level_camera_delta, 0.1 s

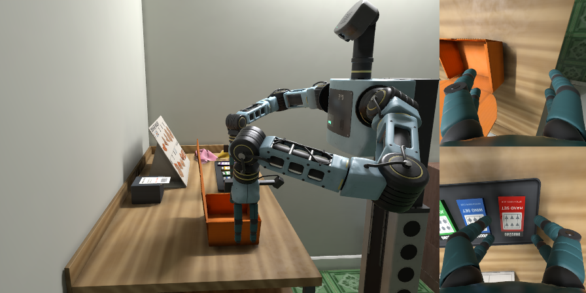R 68 422 1374, 0 100 0, 0 0 -100, 66, tips 19 -41 131, 19 41 131, -19 41 131, -19 -41 131. L 55 360 788, -3 93 38, 6 38 -92, 112, tips 19 66 131, 19 -66 131, -19 -66 131, -19 66 131. Base. Camera 490, 0 22 98, 100 1 0

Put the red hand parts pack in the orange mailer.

R500502501500500500501t500500500i500500501m500500500r500500500 L500500500500500500499t500499500i500502500m500501500r500498500 B500500500
